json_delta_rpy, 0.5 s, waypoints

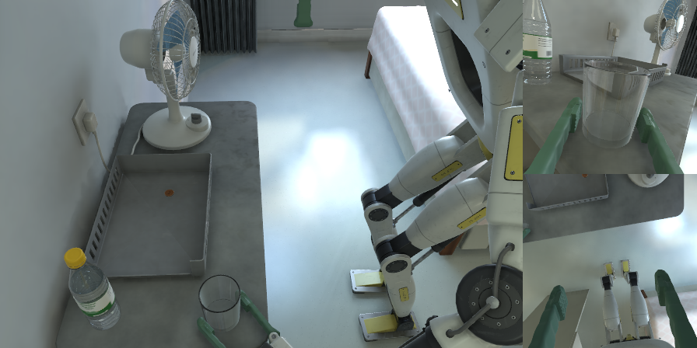R 433 24 470, 0 0 -100, 0 -100 0, 124. L 600 433 23, 61 -79 -5, -79 -61 -2, 79. Camera 543 843 801, -3 -72 -69, -100 4 0

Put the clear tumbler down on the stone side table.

{"right": {"position": {"x": -0.4, "y": -0.2, "z": 0.6}}, "left": {"position": {"x": -18.8, "y": 24.6, "z": 28.4}, "rotation": {"roll": 0.3, "pitch": 0.2, "yaw": 0.6}, "grip": 0.87}}
